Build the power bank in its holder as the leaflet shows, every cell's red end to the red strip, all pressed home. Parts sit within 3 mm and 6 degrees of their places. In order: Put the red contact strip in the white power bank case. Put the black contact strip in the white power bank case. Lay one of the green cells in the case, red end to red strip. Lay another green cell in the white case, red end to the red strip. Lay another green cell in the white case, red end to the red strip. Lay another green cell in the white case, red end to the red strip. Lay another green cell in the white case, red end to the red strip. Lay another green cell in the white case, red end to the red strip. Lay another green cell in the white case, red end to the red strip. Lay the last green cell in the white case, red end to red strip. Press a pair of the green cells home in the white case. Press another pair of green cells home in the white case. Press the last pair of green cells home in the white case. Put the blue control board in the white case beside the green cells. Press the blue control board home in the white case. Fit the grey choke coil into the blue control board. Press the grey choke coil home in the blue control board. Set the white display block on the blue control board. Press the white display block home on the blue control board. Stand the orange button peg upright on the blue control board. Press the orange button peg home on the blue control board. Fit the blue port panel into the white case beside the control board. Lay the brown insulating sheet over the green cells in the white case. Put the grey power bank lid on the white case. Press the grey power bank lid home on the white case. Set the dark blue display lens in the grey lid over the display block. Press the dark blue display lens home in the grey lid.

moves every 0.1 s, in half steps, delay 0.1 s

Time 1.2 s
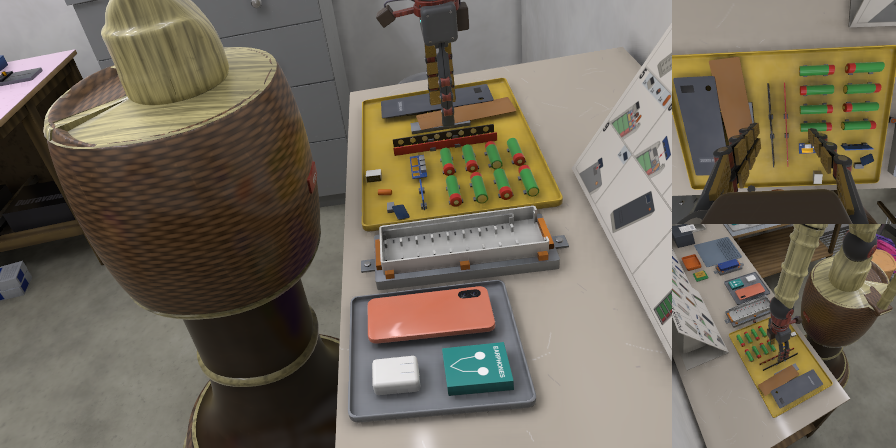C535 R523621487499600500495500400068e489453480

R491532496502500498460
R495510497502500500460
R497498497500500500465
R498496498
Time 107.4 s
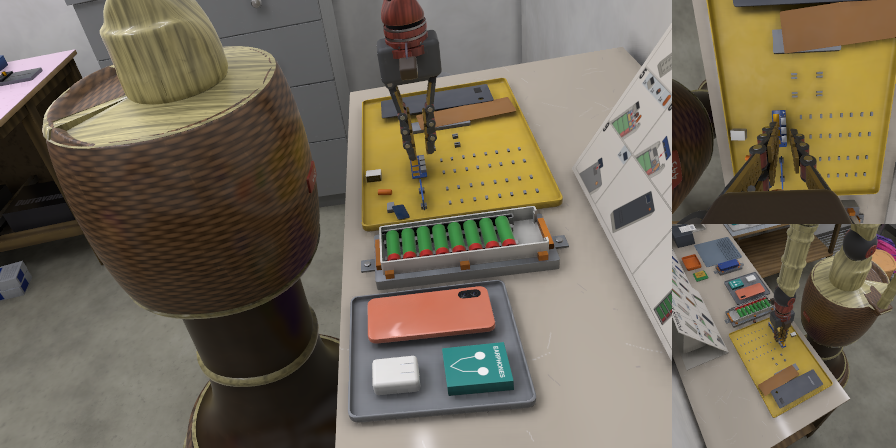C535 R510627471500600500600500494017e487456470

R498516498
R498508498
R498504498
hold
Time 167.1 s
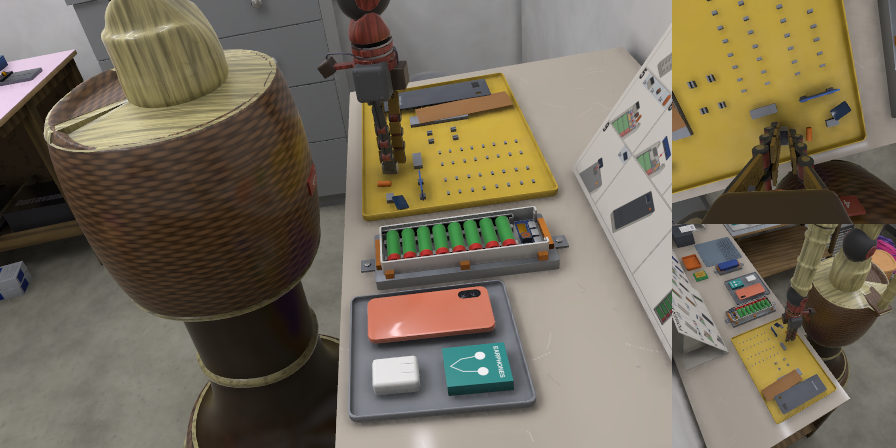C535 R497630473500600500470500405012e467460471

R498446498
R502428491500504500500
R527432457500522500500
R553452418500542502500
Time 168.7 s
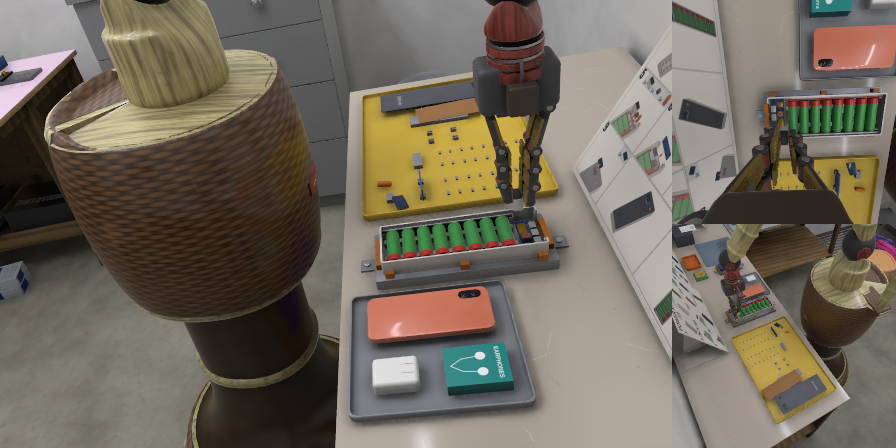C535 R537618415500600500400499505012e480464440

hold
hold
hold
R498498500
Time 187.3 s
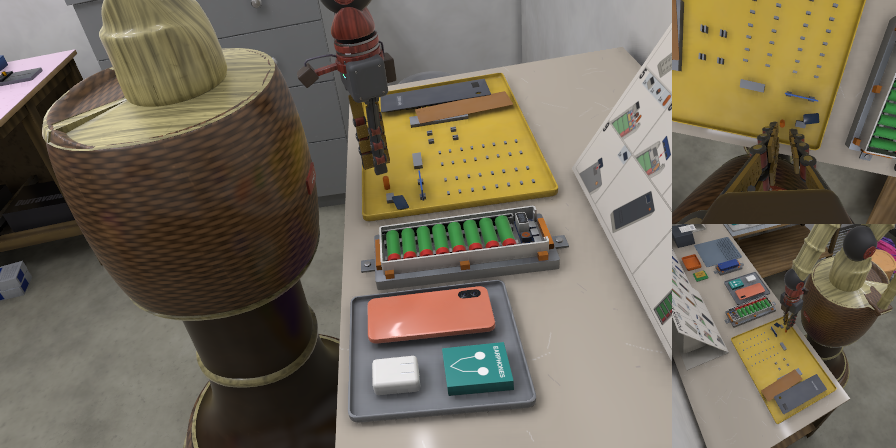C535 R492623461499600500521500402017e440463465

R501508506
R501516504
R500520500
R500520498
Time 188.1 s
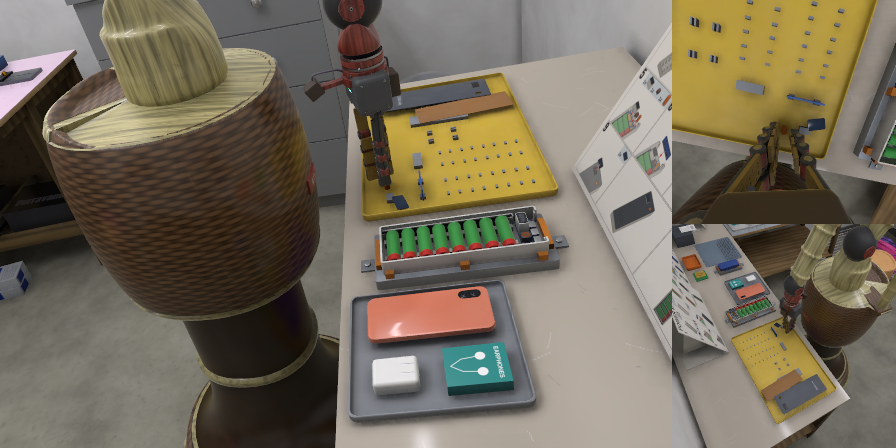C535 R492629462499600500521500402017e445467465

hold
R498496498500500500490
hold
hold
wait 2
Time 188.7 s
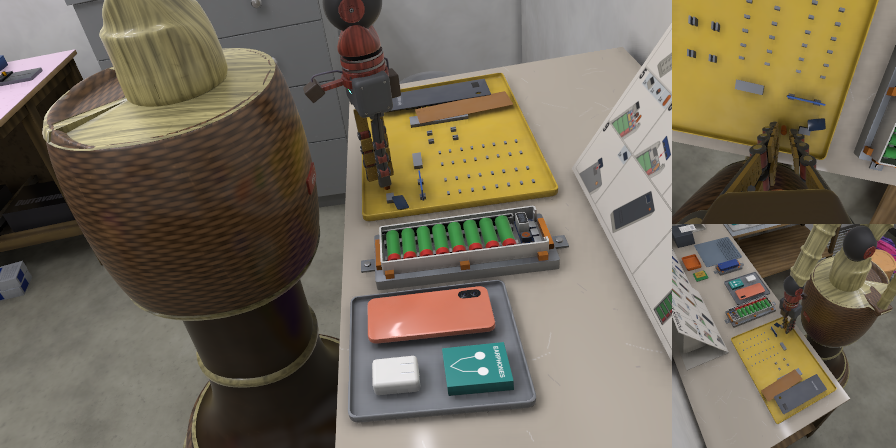C535 R492629461499600500521500402015e446467465

hold
hold
hold
R498498498500500500497
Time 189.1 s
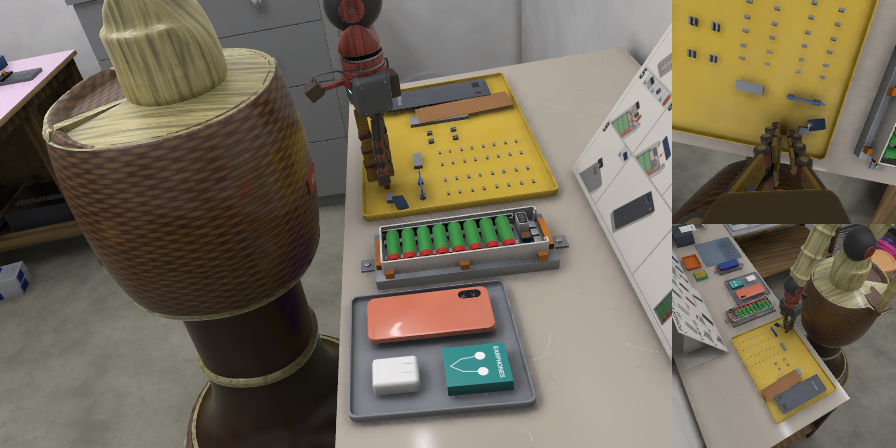C535 R492629461499600500521500402009e446467465

hold
hold
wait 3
R500486500
R498472500
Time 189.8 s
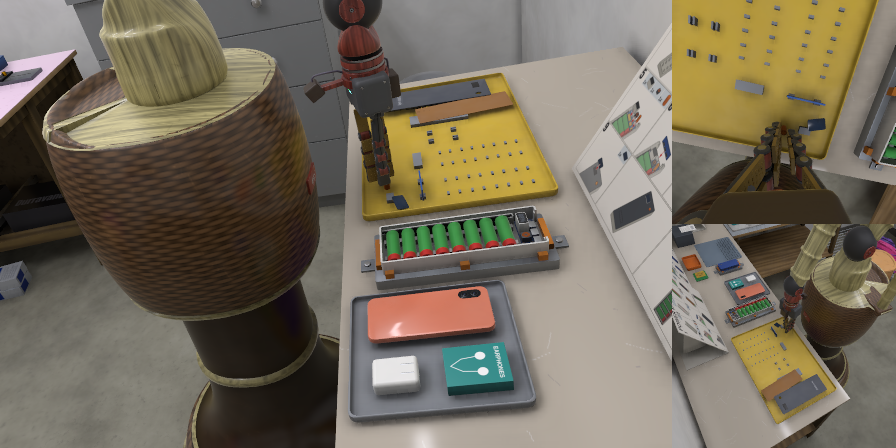C535 R492629462499600500521500402009e445466465

R498448498
R502430491502502500500
R530432460502518500500
R556450423500538500500
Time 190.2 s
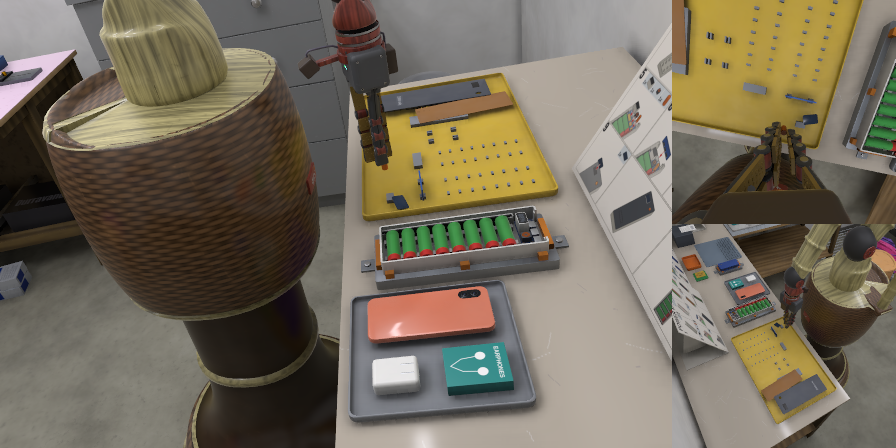C535 R495616459500600500516500401009e438459465

R576474401500556502500
R584490392500570502500
R582498391498578500500
R580498391498578498500
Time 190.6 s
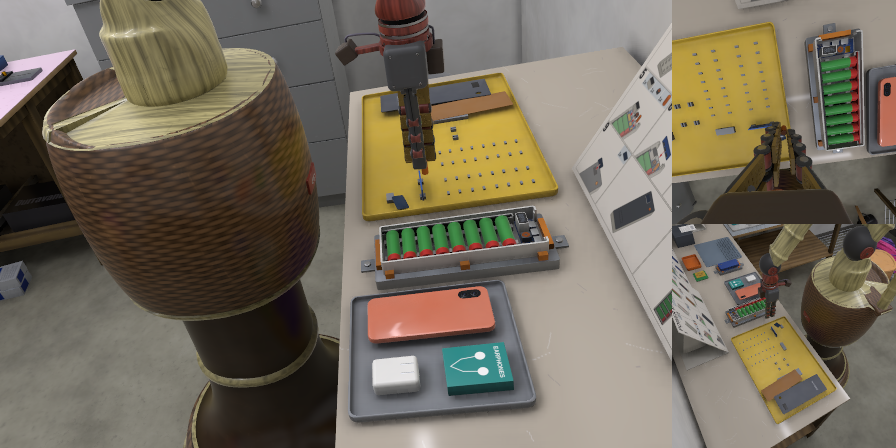C535 R512613437499600501469501405009e451462457

R578498394498578498500
R577500396498574498500
R573504405498558498500
R561508418498540498500
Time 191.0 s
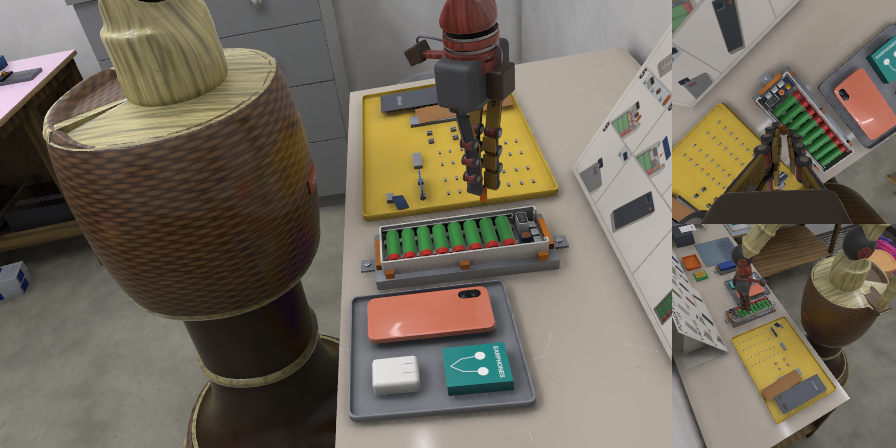C535 R528614416500600502427501432009e464468446

R544514441498522498500
R528516461498510498500
R510512481
hold
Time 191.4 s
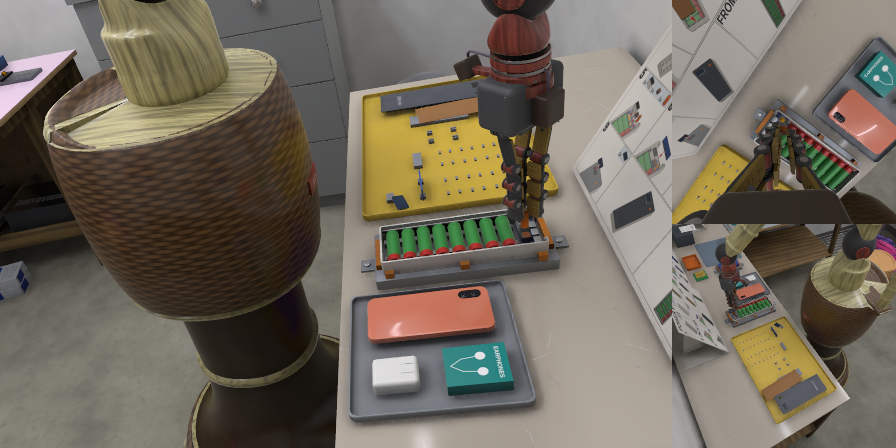C535 R535617407499600501420500440009e470472441

hold
hold
hold
R500498500
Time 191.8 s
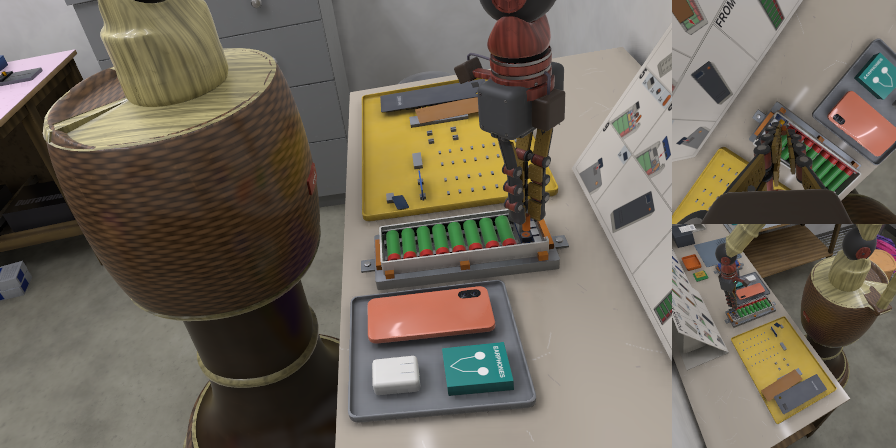C535 R535617406500600501420500440009e471473441

R500498502
hold
hold
hold
R500504502498500500500
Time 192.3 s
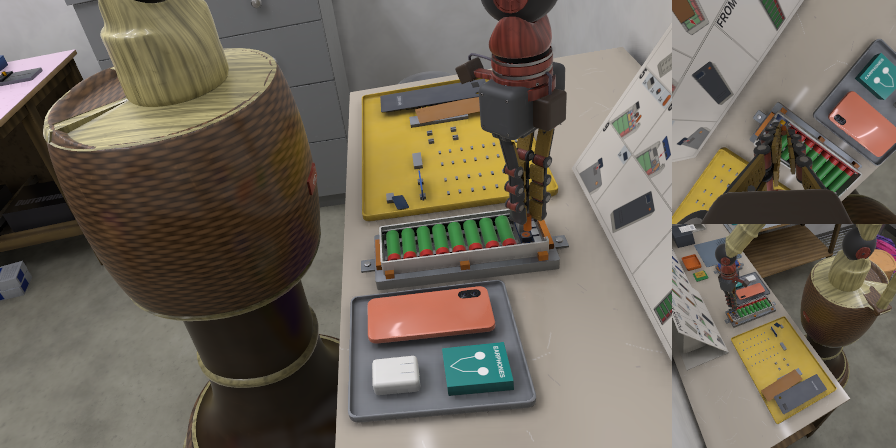C535 R536617406500600501420500440009e471473441

R503512503498498500500
R501520506
R500524502
R498520500
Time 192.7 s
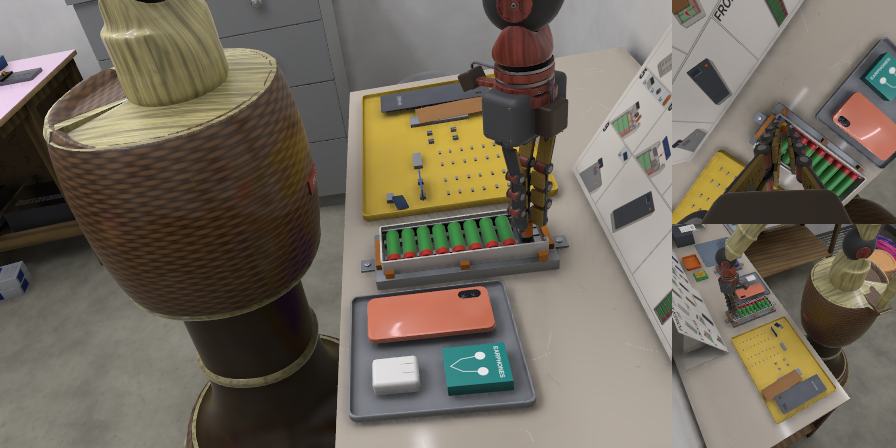C535 R536622407499600500420500439009e473476440

R498514500
R498508502
R498504502500500500508
hold
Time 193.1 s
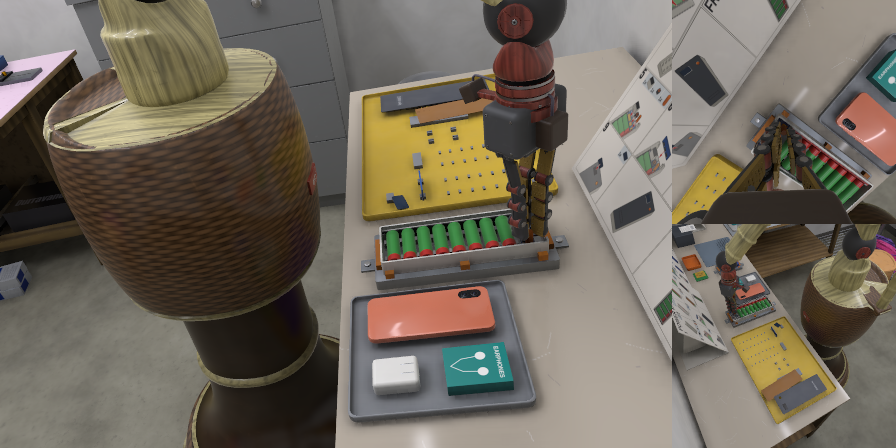C535 R536625407499600500420500439009e474477440

hold
hold
hold
hold
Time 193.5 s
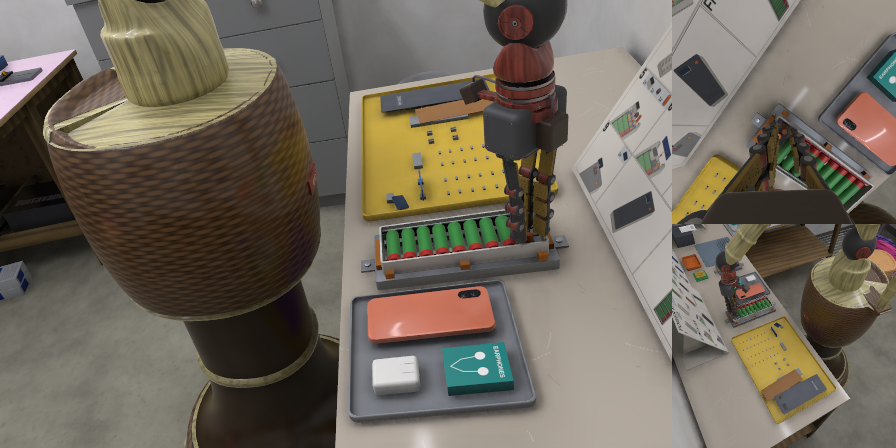C535 R536625407499600500420499439017e474477440

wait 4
R496496501
hold
hold
hold
R498488500
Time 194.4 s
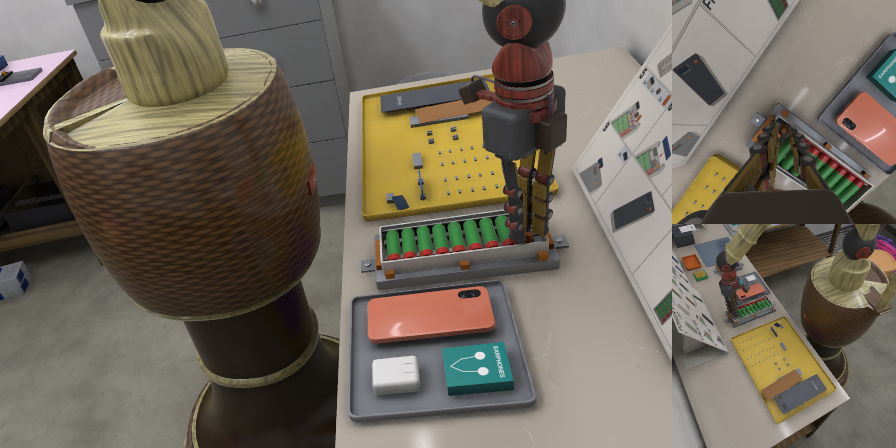C535 R536625407499600500420499439017e474477440

R498480500500500500483
Re515478494
R498496500
hold
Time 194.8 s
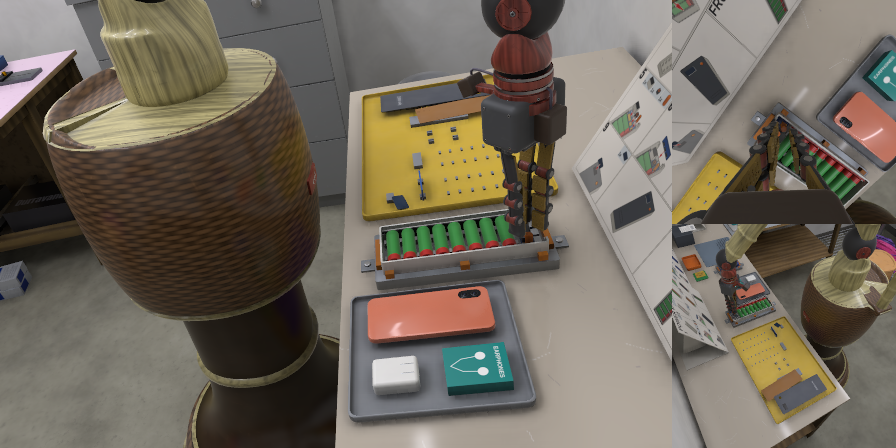C535 R536623407499600500420499439017e474475439

hold
hold
hold
R498502502
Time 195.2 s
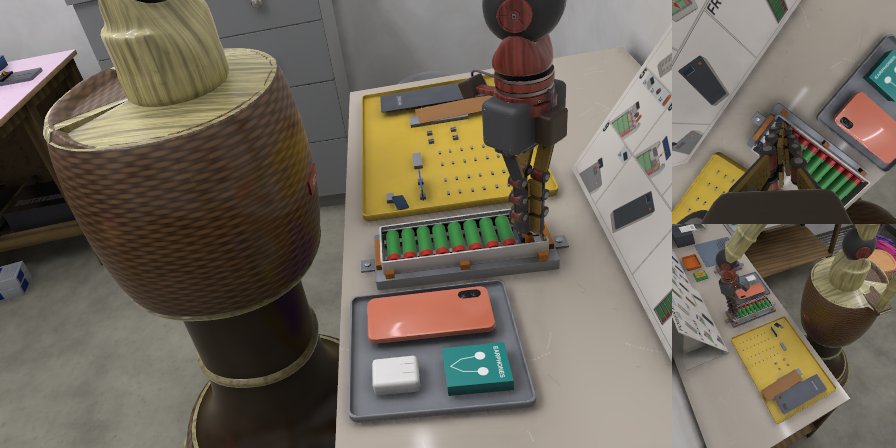C535 R536623407499600500420499439000e474475439

R498508502
R496520501
R496528501
R495528503
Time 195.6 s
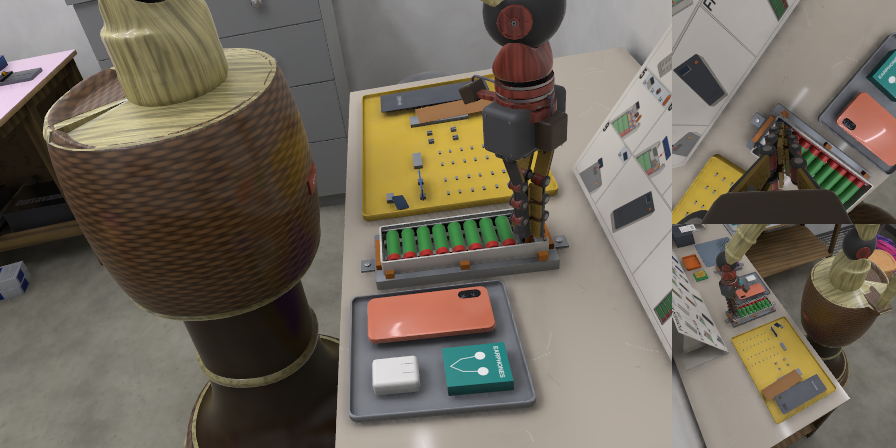C535 R536625407500600500420500439000e476476439

R495528503
R494514501
R496500501
R496498501
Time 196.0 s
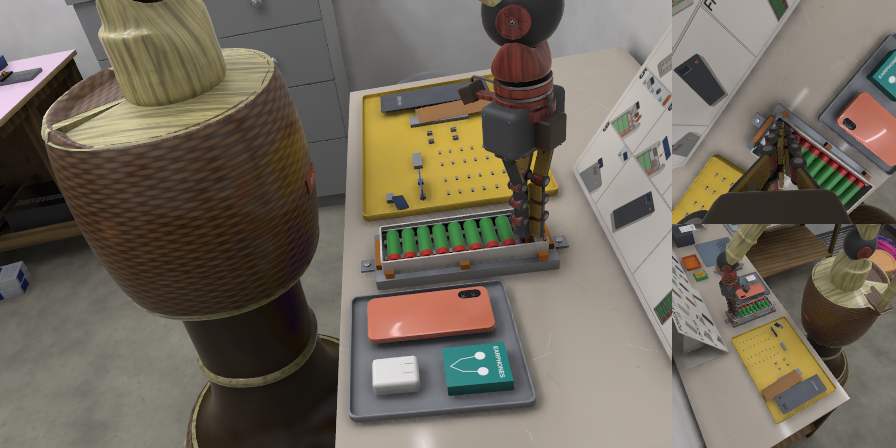C535 R536625407499600500420499440000e476476439

hold
R494498501
hold
R496496501
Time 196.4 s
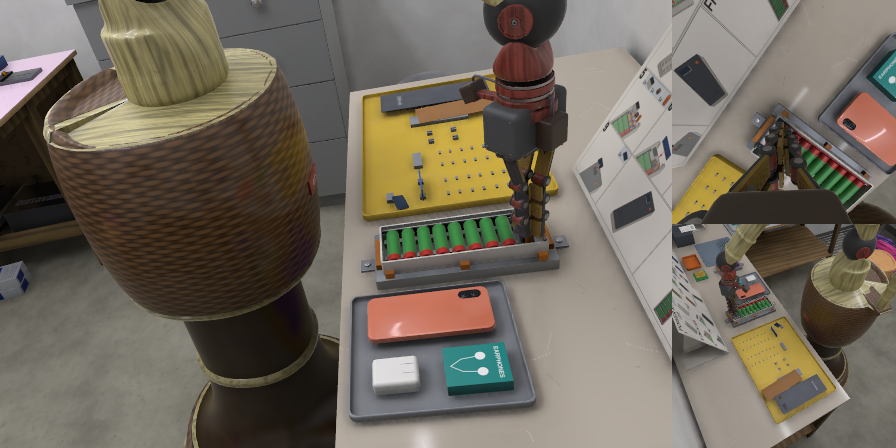C535 R536624407499600500420500439000e475476439

R496486499
R494474501500502500514
R486464518500506498500
R471464544500512500500
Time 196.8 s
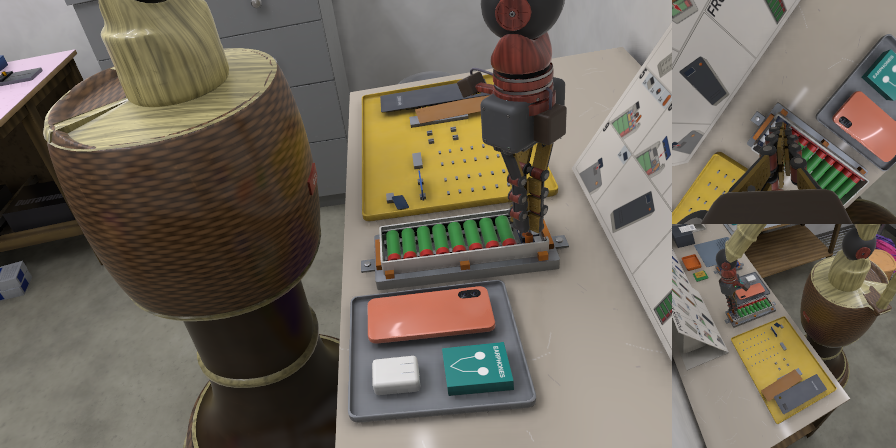C535 R535620408500600500419500441000e473473441

R455474574500526500500
R442486595500542500500
R436496605502550500500
R436498605502552500500
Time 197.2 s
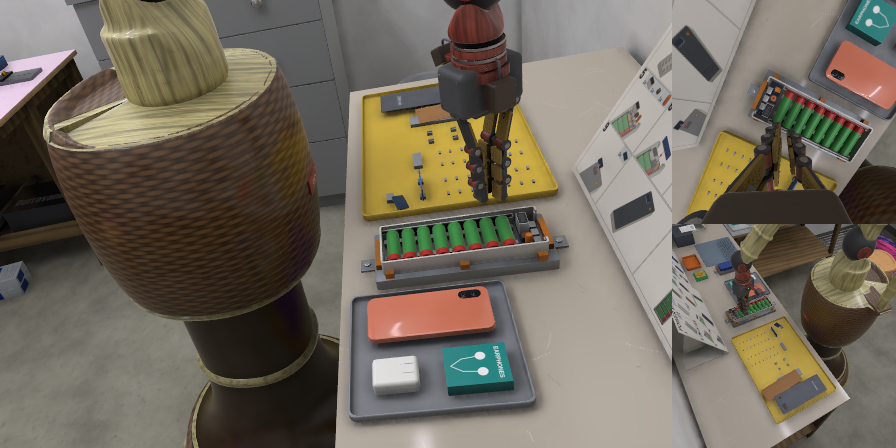C535 R524617427501600499406500465014e463465451

R435504603502552502500
R438506598502548502500
R446510586502538502500
R455516572502526500500
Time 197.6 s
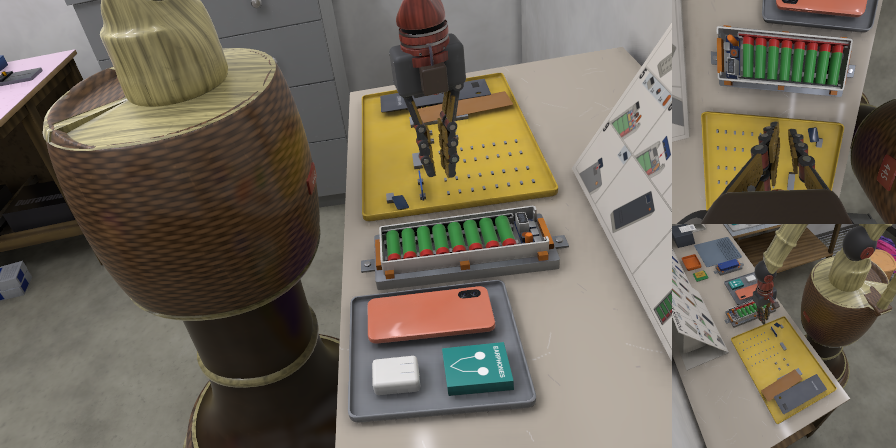C535 R511619447500600499400500498014e456461460

R470524548502514500500
R481528525
R492520510
hold
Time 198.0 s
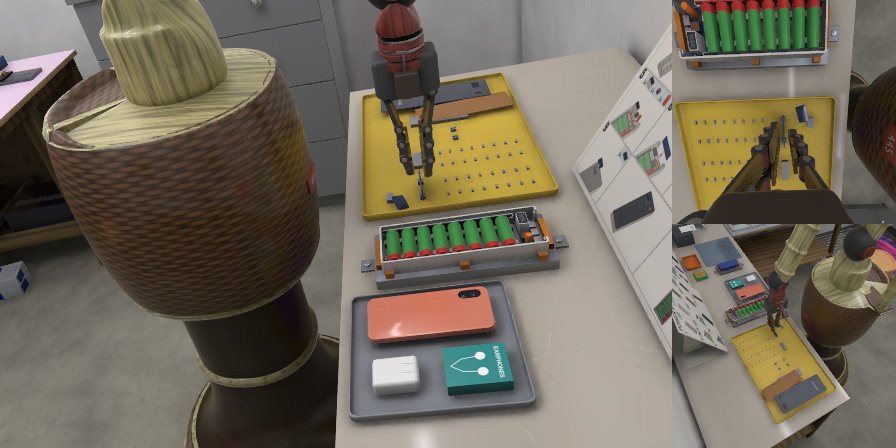C535 R507624455500600499400500505014e456463462

hold
hold
hold
hold
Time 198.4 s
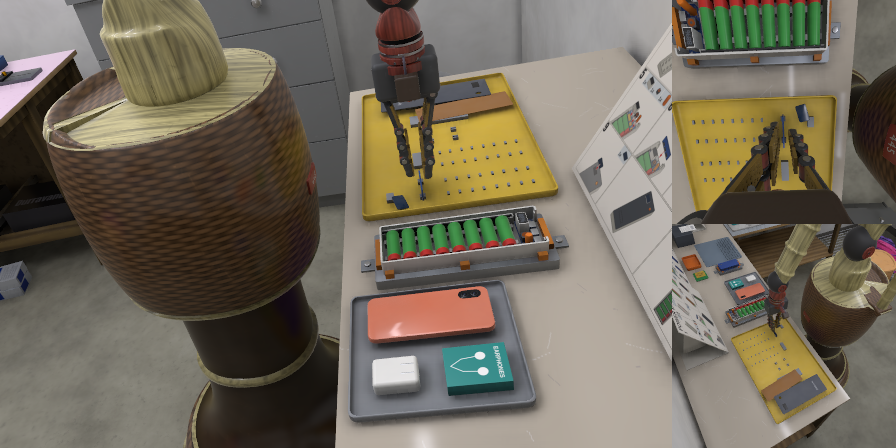C535 R507624455500600500400500504014e456463462

R499498496
hold
hold
hold
R500512498502502500500
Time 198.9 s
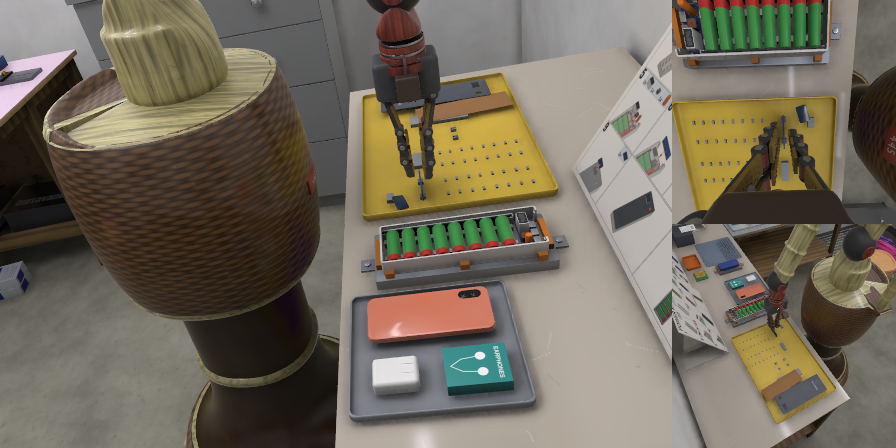C535 R507624454500600500400500504014e457463462

R500526498
R500528498
R500518498500500500500
R498508498
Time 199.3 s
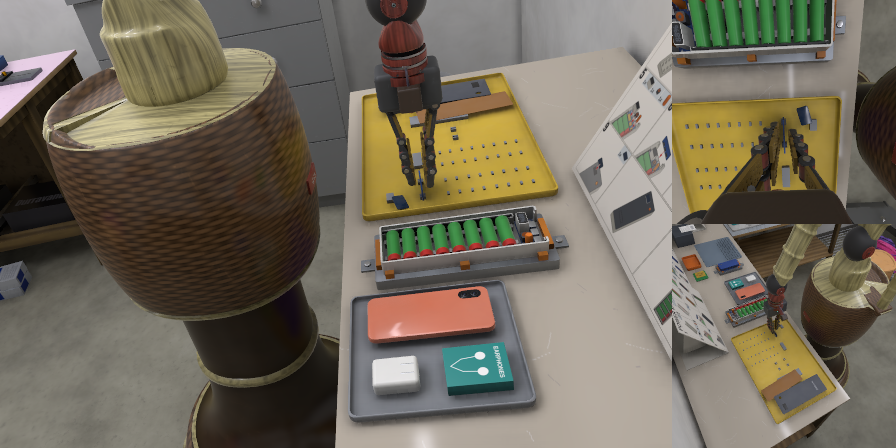C535 R507629454500600501400500505014e461467461

R498504498
hold
hold
R498498498500500500486
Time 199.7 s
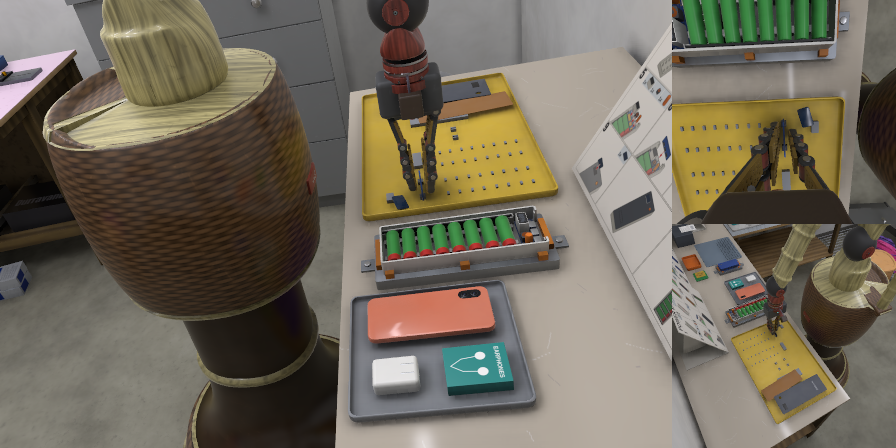C535 R507631454499600501400499505014e461468461

hold
hold
hold
hold
hold
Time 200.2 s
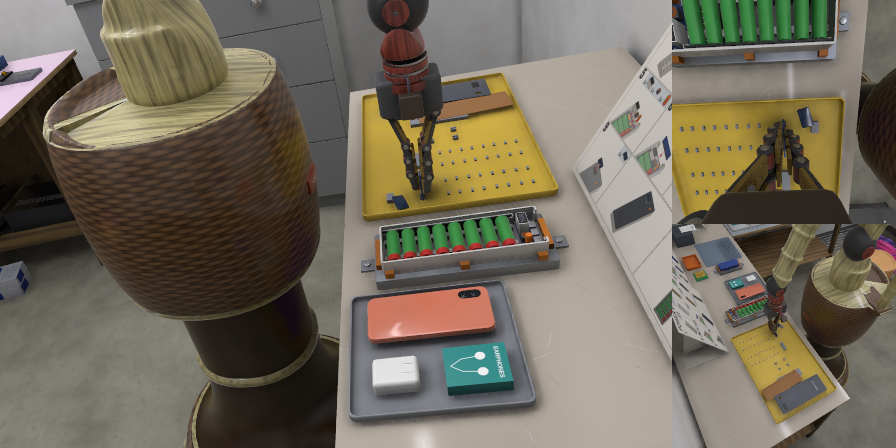C535 R507631454499600501400499505002e461468461

hold
hold
hold
hold
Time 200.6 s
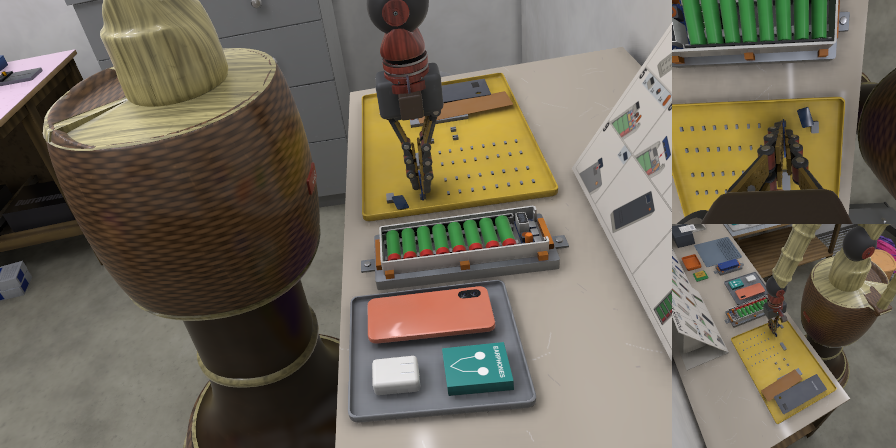C535 R507631454499600501400499505001e461468461

hold
hold
R500492498
R500488498
R498480500
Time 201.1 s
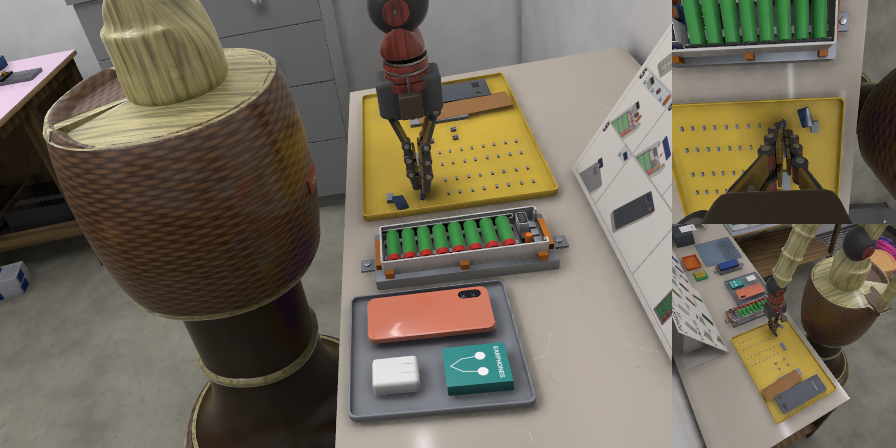C535 R507630454499600501400499505001e461467461

R498472500
R498448498
R506430488
R531436456498500500500
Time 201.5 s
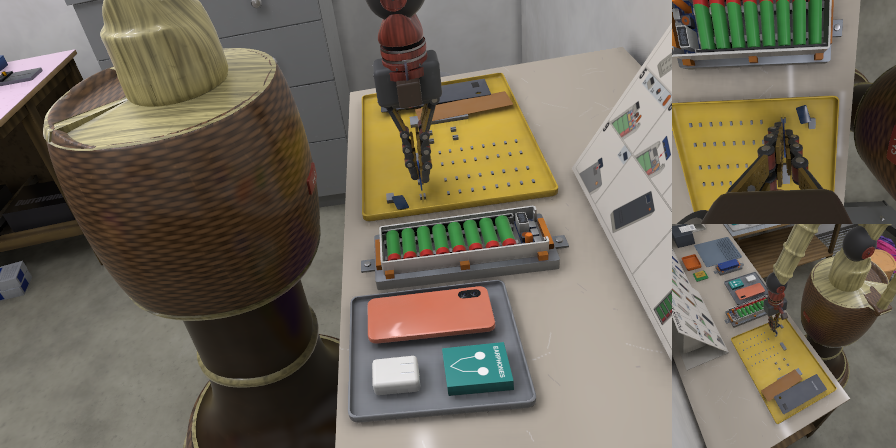C535 R507622454500600500400500505001e455461462

R560456421496500501500
R580478400494500501500
R585492394492500502500
R581498395490500500500
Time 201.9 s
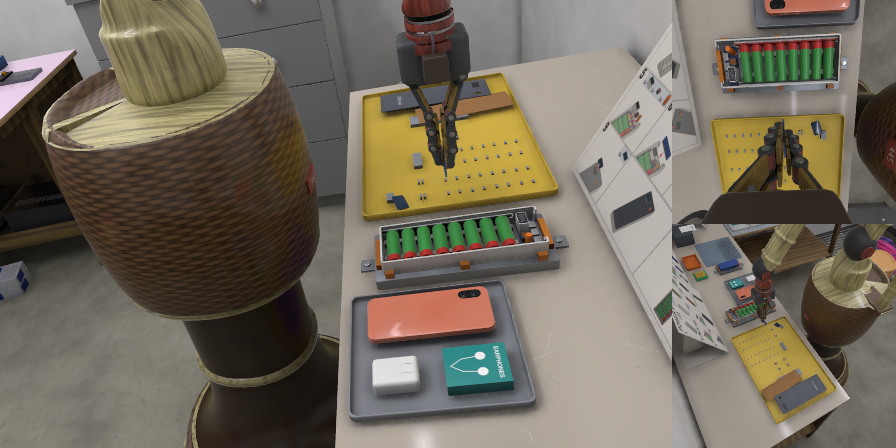C535 R521614437499600499400499505001e463462454

R577498398489500498500
R569500408491500498500
R558504421493500497500
R544510443
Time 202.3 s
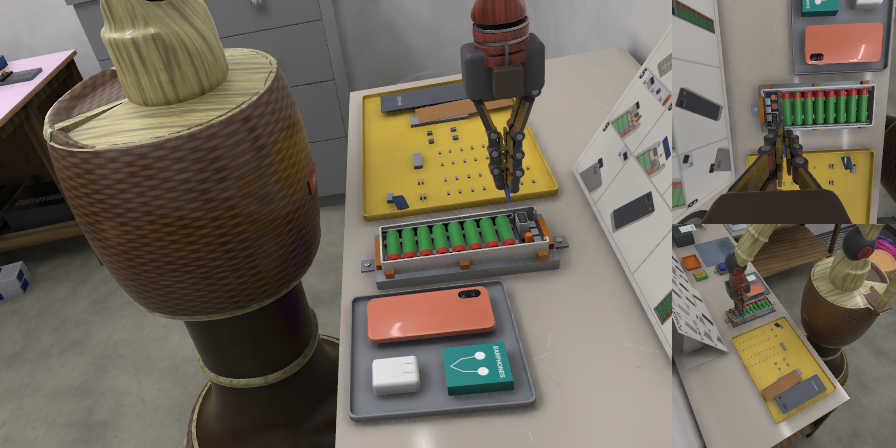C535 R537615417499600494400499505001e473468446

R530514462
R514510480
R503502493498500498500
hold
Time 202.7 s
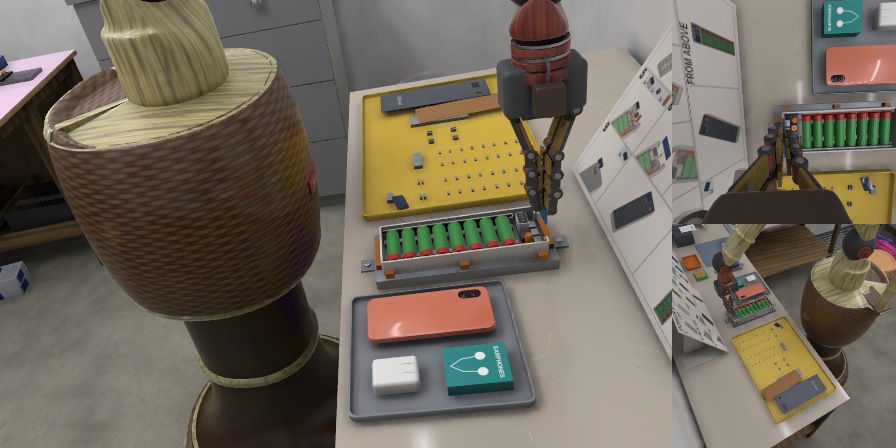C535 R542618409499600492400500505001e477471443

hold
hold
hold
R498498502
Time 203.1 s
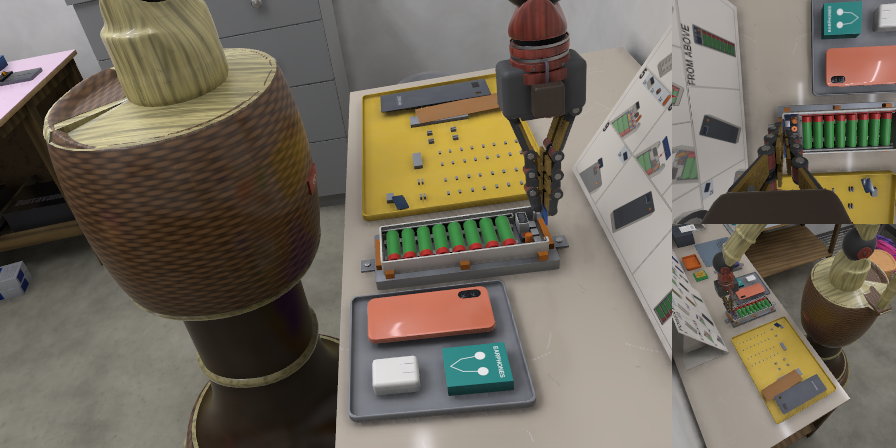C535 R542617410500600492400500505001e477471443

R498498502
hold
hold
R500510502
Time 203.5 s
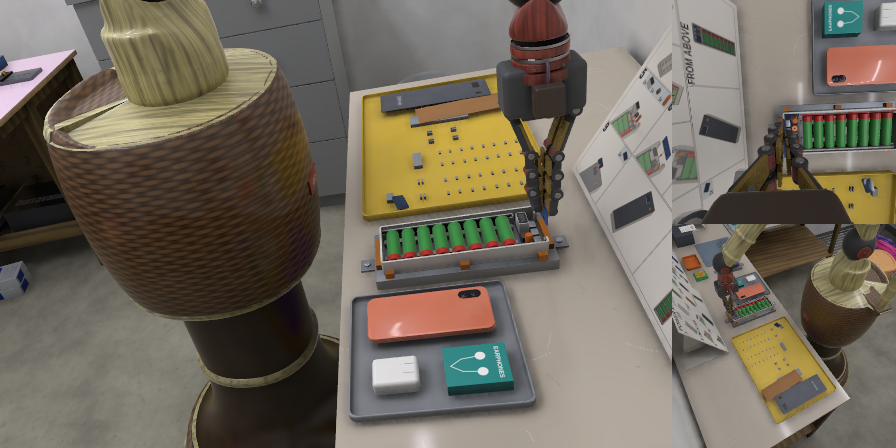C535 R542618410500600492400500505001e477471443

R501522504
R499522504
R498512502500500500500
R498502502
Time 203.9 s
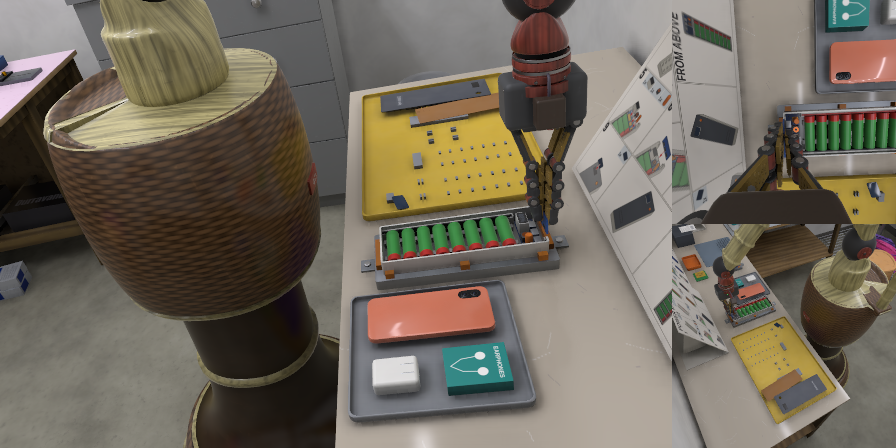C535 R543622410499600492400500505001e479474443

R499498504
R498500502506500501500
R498502498510500500500
R498506498512500499500
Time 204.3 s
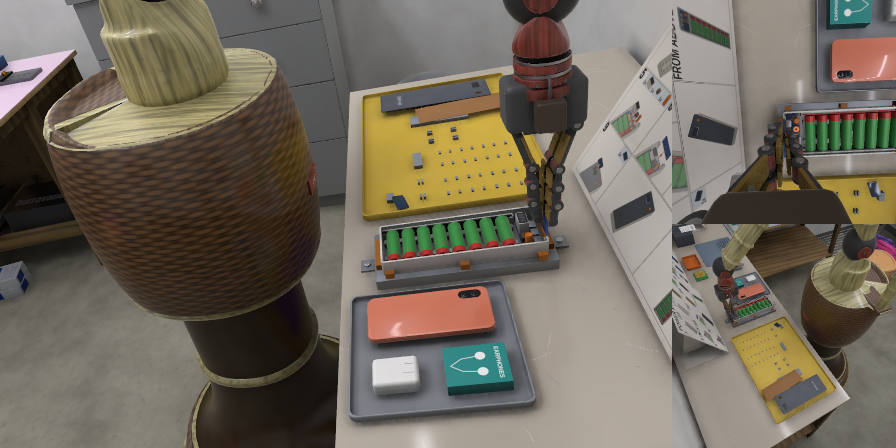C535 R543623410499600496400499505001e480475441

R498506498510500498500
R496504499
R494502499
R494504501
